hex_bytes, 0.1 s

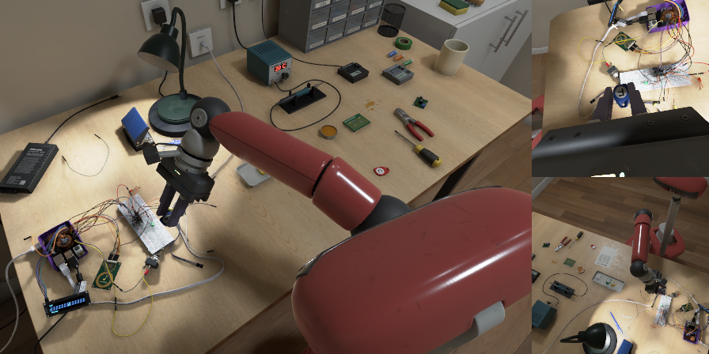R -182 600 387, -42 80 -42, -70 0 71, 27. Camera 693, 2 77 63, 100 -3 0

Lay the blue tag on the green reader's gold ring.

8DF8508AF82C7F27B7FFF
